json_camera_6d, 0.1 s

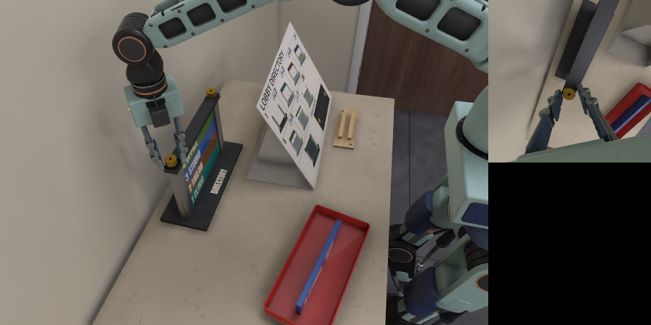R -162 -13 836, 6 69 72, 93 -30 21, 37. Base. Camera 812, -7 -69 -72
{"arm": {"position": [-0.162, -0.013, 0.836], "rotation": [-0.362, -0.660, 0.659, 0.930, -0.301, 0.210], "gripper": 0.037}, "base": [0.000, 0.000, 0.000]}

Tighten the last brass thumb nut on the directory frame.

{"arm": {"position": [-0.162, -0.013, 0.836], "rotation": [-0.768, -0.430, 0.476, 0.638, -0.582, 0.504], "gripper": 0.037}, "base": [0.000, 0.000, 0.000]}
